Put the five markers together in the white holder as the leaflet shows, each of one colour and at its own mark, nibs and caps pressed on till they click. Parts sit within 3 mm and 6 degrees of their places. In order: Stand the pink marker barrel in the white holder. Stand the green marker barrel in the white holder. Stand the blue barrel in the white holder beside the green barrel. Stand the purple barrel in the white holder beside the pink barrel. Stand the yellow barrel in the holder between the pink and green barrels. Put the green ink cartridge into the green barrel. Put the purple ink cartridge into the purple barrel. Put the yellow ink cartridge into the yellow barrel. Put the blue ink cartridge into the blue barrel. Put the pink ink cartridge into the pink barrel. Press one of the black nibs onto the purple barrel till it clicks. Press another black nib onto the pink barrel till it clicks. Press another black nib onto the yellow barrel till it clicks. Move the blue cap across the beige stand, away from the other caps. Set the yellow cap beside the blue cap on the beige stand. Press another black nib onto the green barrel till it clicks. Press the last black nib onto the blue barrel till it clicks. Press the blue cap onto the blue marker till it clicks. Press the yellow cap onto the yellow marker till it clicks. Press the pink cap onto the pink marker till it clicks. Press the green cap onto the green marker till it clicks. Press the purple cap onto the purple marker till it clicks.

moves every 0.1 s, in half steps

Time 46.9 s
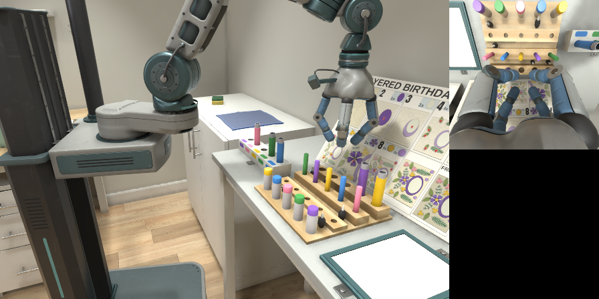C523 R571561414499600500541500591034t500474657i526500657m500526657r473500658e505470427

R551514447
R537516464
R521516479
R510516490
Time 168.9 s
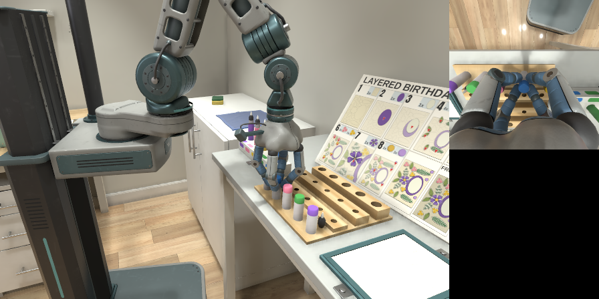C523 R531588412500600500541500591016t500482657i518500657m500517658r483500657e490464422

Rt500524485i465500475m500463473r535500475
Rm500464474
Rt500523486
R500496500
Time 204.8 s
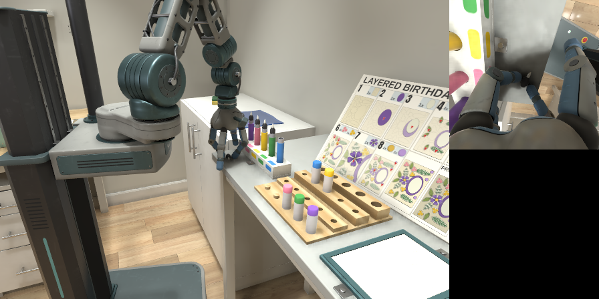C523 R501597477500600500403500526021t500480657i603500653m500520657r397500653e480469447

R500488500
R500472500
R500448500t500499500i510500494m500501500r490500494
R500426500i514500491r486500491
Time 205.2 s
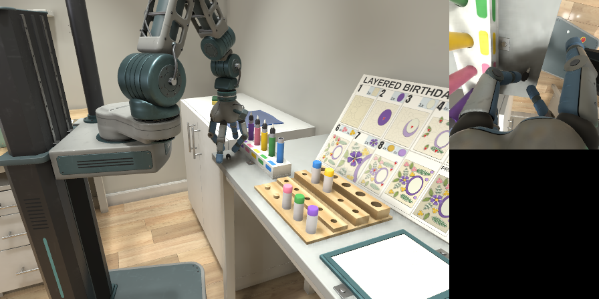C523 R501589477500600500403500526022t500479657i607500651m500521657r393500651e477467443

R500406500i515500489r486500490
R502398499i512500490m500501500r488500490
R502404499i509500493r491500493
R500416500i505500496
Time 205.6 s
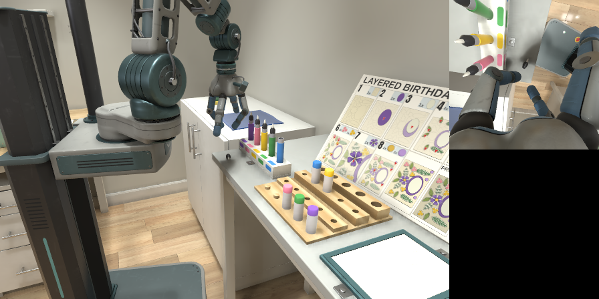C523 R501569477501600501403501526024t500479657i622500640m500521657r378500640e469461430

R500434500i503500498
R500450500r499500499
R501468502
R501480502
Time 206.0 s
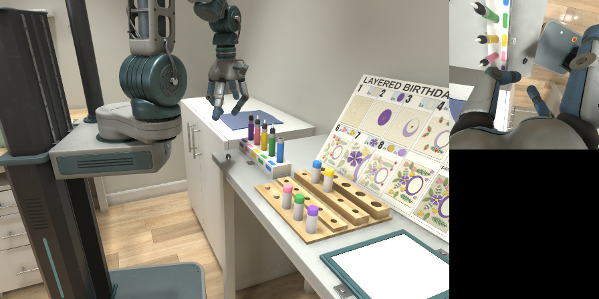C523 R501559477501600500403500526024t500479657i624500638m500522657r376500638e465460425

R500490500
hold
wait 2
Rt500496502i499500501m500504502r501500501
Rt500479507i492500507m500521507r508500507
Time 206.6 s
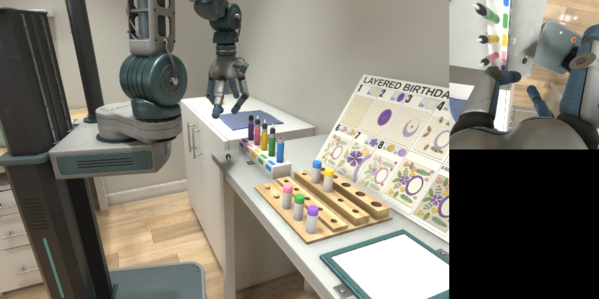C523 R501558477500600500403500526025t500478657i624500638m500522657r376500638e465460425

Rt500458507i481500514m500546507r519500514
Rt500443501i474500517m500558501r526500517
Rt500452495i477500513m500553494r523500513
Rt500468493i485500507
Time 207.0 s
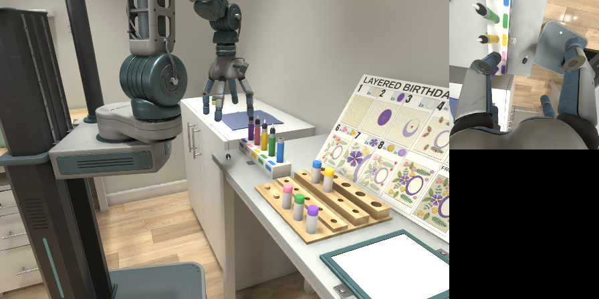C523 R501558477500600500403500526137t500421662i601500655m500577663r400500655e465460425

hold
hold
hold
R500492500503500501500t500512499i488500500m500489499r513500500
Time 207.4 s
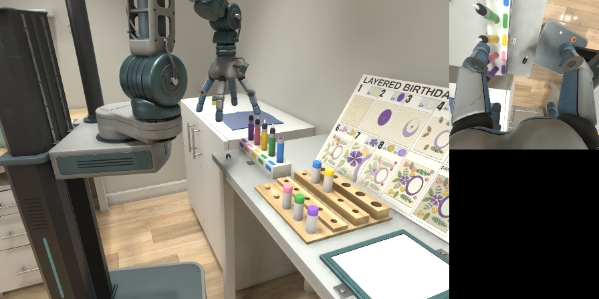C523 R501558477500600500403500526160t500407658i593500658m500593658r406500657e465460425

R500486500505502502500t500512500i488500500
R501486497511506503500t500510500i489500500m500489500r511500500
R501494497517510506500t500511499i489500499m500489499r510500499
R501506497523512508500t500511500i489500500m500488500r511500500
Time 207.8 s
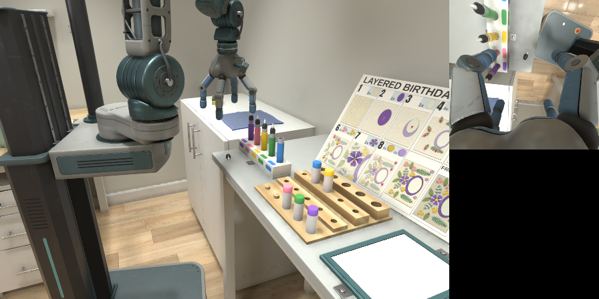C523 R501556477497599510405495530135t500424658i577500658m500577658r422500658e463459421

R501514497527514508500t500511500i489500500m500489500r511500500
R500520496530516509500t500512500i488500500m500488500r512500500
R500524496531516510500t500511500i489500500m500488500r511500500
R498526496531516510500t500511500i489500500m500488500r511500500
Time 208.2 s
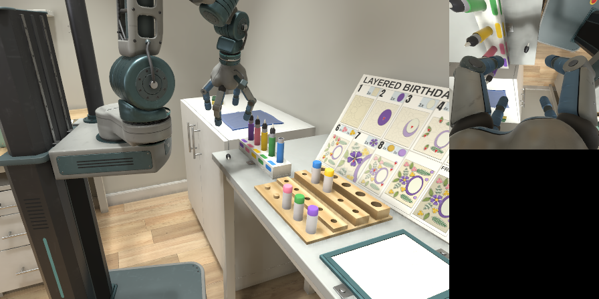C523 R501561477493595531409481538106t500438658i564500658m500563658r435500658e461460418

R499530498531516510500t500512500i488500500m500488500r511500500
R501532497533516509500t500512500i488500500m500488500r512500500
R500534496532516508500t500512500i488500500m500488500r512500500
R500538496530518509500t500512500i488500500m500488500r512500500
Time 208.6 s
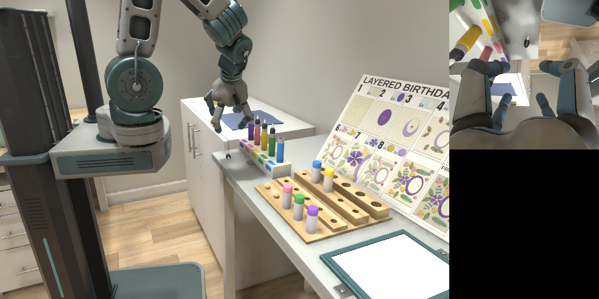C523 R501567477492585552416467542078t500452658i550500658m500549658r449500658e465461417

R498542496530518509500t500513500i488500500m500488500r512500500e547526490
R501546497531516510500t500513500i487500500m500488500r513500500e555540483
R498548496530516509500t500512500i487500500m500487500r513500500e564550483
R500548496526514506500t500506500i488500500m500489500r513500500e563550481
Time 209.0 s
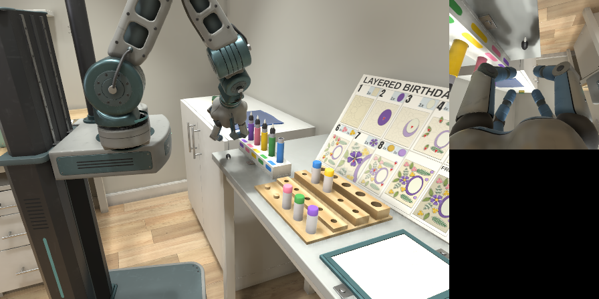C523 R501576478494572569424452543048t500468658i536500658m500535658r464500658e476468415

R501546497521512505500t500504500i494500500m500494500r506500500e557552482
R499536498513506502500m500499499e540542489
R497524499505502502500t500505498i494500498m500494498r505500498e528524496
R498512501t500501500i498500500m500498500r503500500
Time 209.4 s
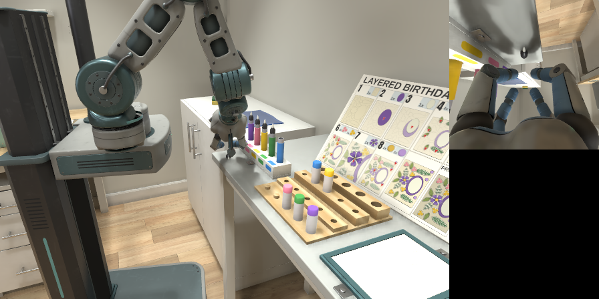C523 R501583478495566575427447542038t500472657i529500657m500529657r470500657e485477412

R500506500r502500500
hold
hold
hold
hold
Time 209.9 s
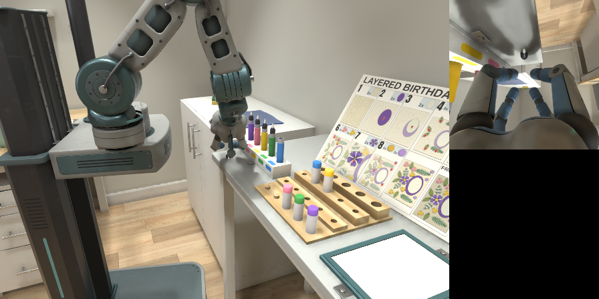C523 R501583477495566575426447542039t500471658i530500658m500529658r471500658e486477412

R498510501
R500522500
R501528502
R501530502
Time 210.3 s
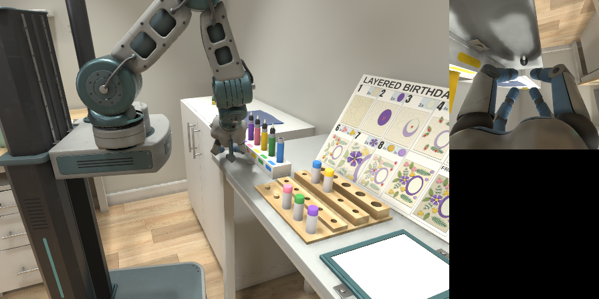C523 R501588478495566575426447542039t500471658i530500658m500529658r471500658e489480413

R500530500
R499530498500502500500
R500524500
R500516500t500506500i494500500m500494500r506500500
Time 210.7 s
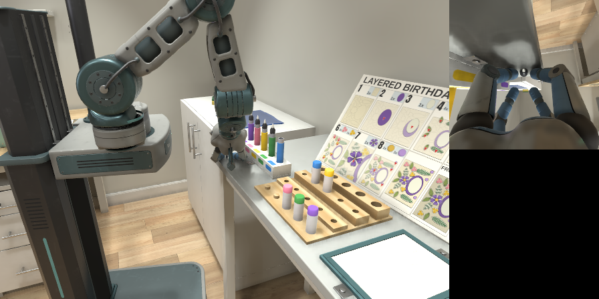C523 R501593478496566575427447542039t500471658i529500658m500529658r471500658e494485413

R500510500m500490500r510500500
R502506499t500506500i494500500m500495500r505500500
R502504499t500506500i494500500m500495500r505500500
R500504500t500502499i498500499m500498499r502500499
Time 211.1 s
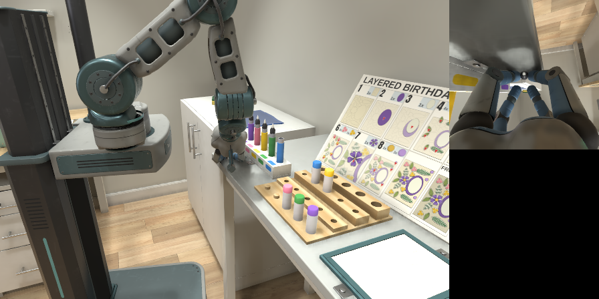C523 R501594478496566575427447543024t500478658i522500658m500522658r478500658e495486413

Rt500504497i494500497m500493497r507500497
R500504500t500505497i492500496m500491496r509500496
Rt500506497i491500496m500492496r508500496
R500502500
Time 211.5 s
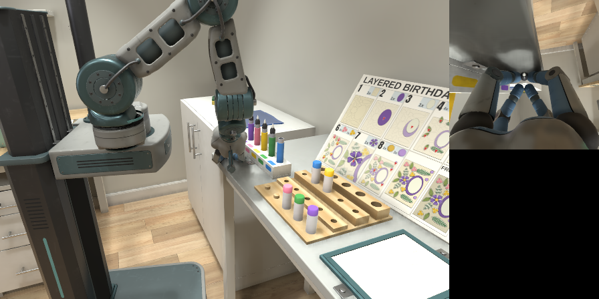C523 R501595478496566575427447543015t500479657i521500657m500513654r487500654e495487413

Rt500506498i490500496m500496498r504500498
Rt500507497i489500495m500496498r504500498
Rm500496498r504500498
R500496500
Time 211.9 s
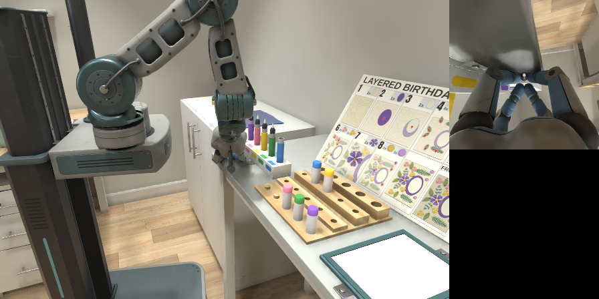C523 R501595478496566575427447543012t500480656i521500656m500511653r489500653e495487413

R502486499
R505468497495498498500t500505498i491500496m500499500r501500500
R511450494487498498500t500503499i495500498m500503502r497500502
R516436491477496496500t500502499i496500498m500504502r496500502
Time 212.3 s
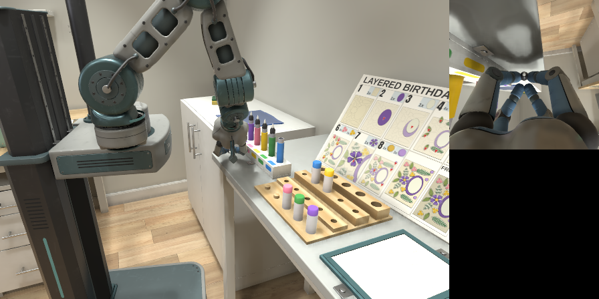C523 R503587476496571571426450545014t500479657i521500657m500513654r487500654e490479414

R523432487469494494500t500503499i494500498m500502501r498500501
R527436483464494493500t500505498i492500496m500499499r501500499
R532442483461494492500i490500495m500497498r503500498
R532448483461494492500t500507497i489500495m500496498r504500498
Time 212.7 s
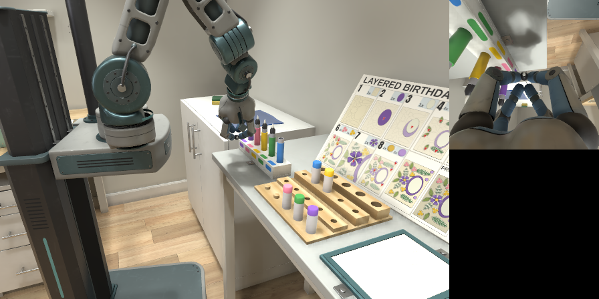C523 R508575472498586550421468553014t500479657i521500656m500513653r487500653e473465417

R532454483461494492500i488500495m500495498r505500498
R532460483461494492500i489500495
R532464483459494493500t500507497
R530466484459494493500
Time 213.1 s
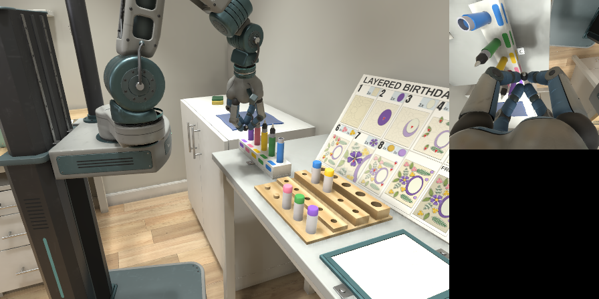C523 R515567467502597525418487556012t500480657i521500656m500511653r489500653e466461419

R532468483461494492500
R532472483461494492500
R530474484459494493500
R530476484459494493500
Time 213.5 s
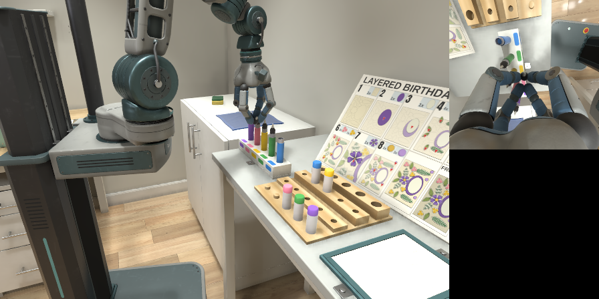C523 R522561463507600498415507553012t500480657i521500656m500511653r489500653e467461424

R530480484461494492500
R530484484461494492500
R530488484458494491500
R530490484458494491500
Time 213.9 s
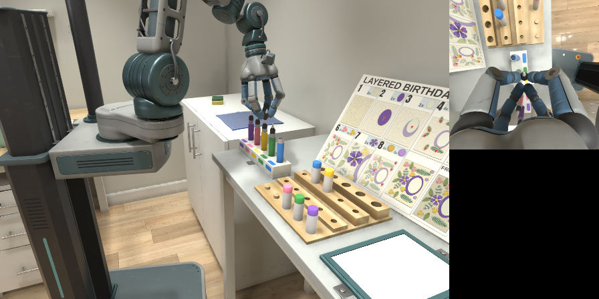C523 R528557458513595472414525545012t500480657i521500656m500511653r489500653e473461433

R529494482458494491500
R531500481458492491500
R530510484458492491500
R526520485464494493500
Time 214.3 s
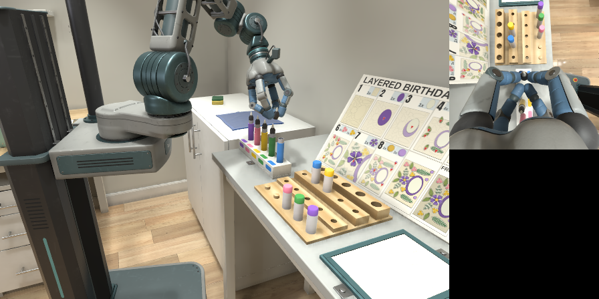C523 R534557454520583448414541532012t500480657i521500656m500511653r489500653e480464449

R522532486469496494500
R515534490479496495500e525536550
R507528496489498497500e511522528
R501518497t500505498i491500496m500499500r501500500e507512512
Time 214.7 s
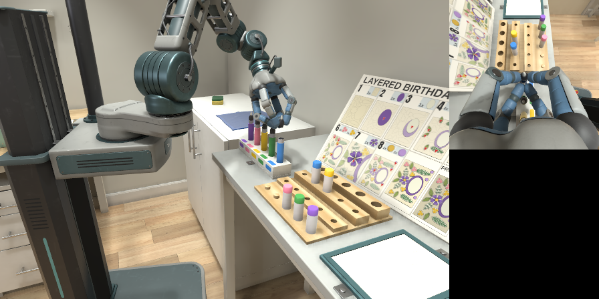C523 R537563451523576438415546526012t500480657i521500656m500511653r489500653e485470459

R500510500i492500496m500501500r499500500
Rt500502500i496500499m500505502r495500502
Rt500502499
Ri496500498m500503501r497500501
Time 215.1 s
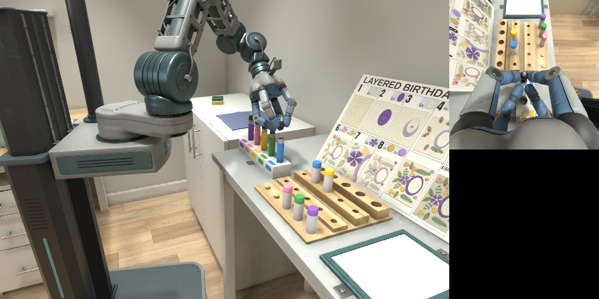C523 R537564452523575438415546525017t500479657i522500657m500515655r485500655e485471460

hold
hold
hold
R501510502
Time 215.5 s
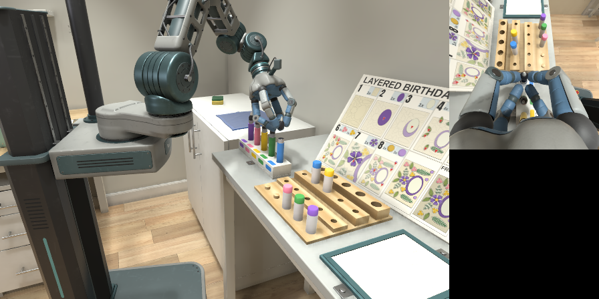C523 R537564452523576439415546525018t500479657i522500657m500516655r484500655e485471460

R501522502
R503526501
R500526500
R500518500
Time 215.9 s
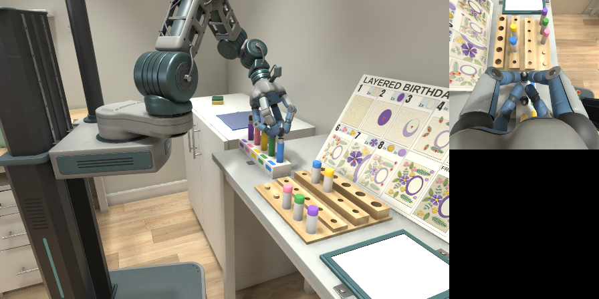C523 R537569452523575438415546525018t500479657i522500657m500516655r484500655e487473462

R500508500
R500502500
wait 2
R500502500
R500506500
